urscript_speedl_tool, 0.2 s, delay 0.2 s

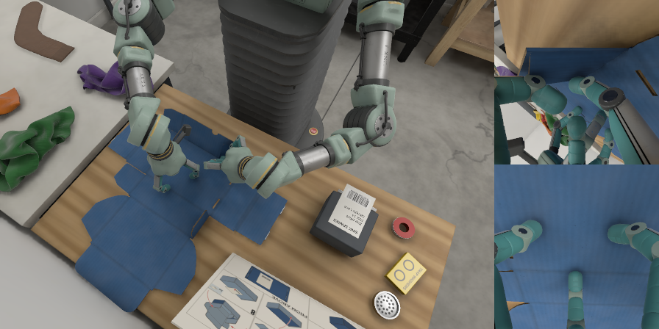R -209 715 306, -1 100 0, 49 1 -87, 73, tips 0 -48 146, 37 23 145, -37 20 146. L -74 696 344, -46 72 52, 48 69 -54, 10, tips 0 -1 146, 17 -10 108, -17 -9 109. Base. Camera 731, -1 90 43, 100 1 0

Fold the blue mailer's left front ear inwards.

speedl(in_tool([0.000, 0.000, 0.000, 0.00, 0.00, 0.00]), a=5) # right
rq_move(151) # right
set_thumb([0.000, 0.000, 0.000]) # right
set_index([0.000, 0.000, 0.000]) # right
set_middle([0.000, 0.000, 0.000]) # right
speedl(in_tool([-0.090, 0.044, -0.131, -0.16, -0.25, -0.25]), a=5) # left
rq_move(237) # left
set_thumb([0.000, 0.000, 0.000]) # left
set_index([0.000, 0.000, 0.000]) # left
set_middle([0.000, 0.000, 0.000]) # left
set_base([0.000, 0.000, 0.00])
